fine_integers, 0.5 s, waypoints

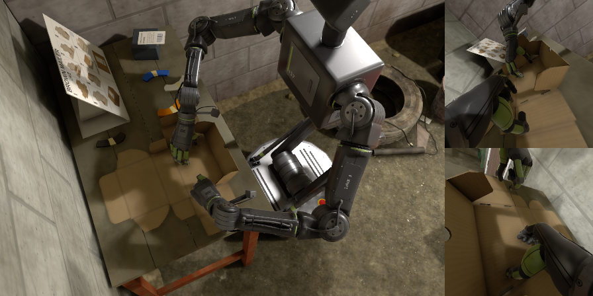R 481 -57 817, -5 6 -100, 70 71 1, 71, tips 14 2 124, 21 89 125, 4 88 124, -12 90 122, -28 92 108. L 494 133 853, 3 -25 -97, -14 96 -26, 29, tips 16 -17 107, 16 -77 108, 6 -44 74, -10 -40 66, -21 -39 60. Base. Camera 613 589 1995, -18 -45 -87, -91 41 -2
48056,-5666,81671,-11711,-28436,-534,7146,1435,203,12435,2072,8855,12535,378,8842,12377,-1241,8993,12154,-2762,9186,10824,49444,13284,85308,-2304,30908,-4036,2888,1628,-1657,10670,1630,-7724,10790,621,-4365,7426,-1003,-4034,6634,-2095,-3924,5972,0,0,0

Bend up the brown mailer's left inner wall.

47709,-5947,80471,-11601,-28337,-442,5538,1523,621,12490,2069,8854,12525,454,8825,12529,-1244,8975,12154,-2756,9199,10866,48865,22885,81808,-1119,31310,-2642,2843,1634,-1691,10634,1630,-7737,10794,621,-4367,7502,-1016,-4045,6577,-2147,-3920,5901,1,66,-2
